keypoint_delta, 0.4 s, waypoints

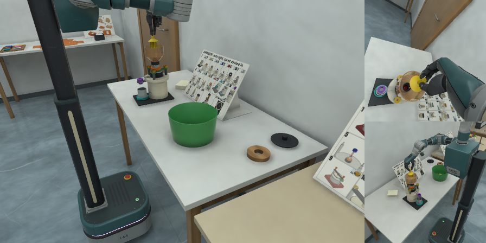R -172 205 1410, -1 100 -2, 7 2 100, 5, tips 16 35 124, 24 56 125, 6 54 125, -11 43 56, -22 42 51. Base. Camera 1333, -2 48 88, 100 4 0

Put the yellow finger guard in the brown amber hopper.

R500515501501500505501499494t501511497i498494498m500497499r500500500l501500500 B500500500
